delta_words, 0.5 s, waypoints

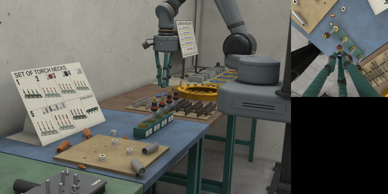R 84 274 1581, 0 100 1, -91 -1 42, 18. Base. Camera 475, 1 21 98, 100 -3 0

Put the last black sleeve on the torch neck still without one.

R left 2 down 24 tipaway 0 close 4
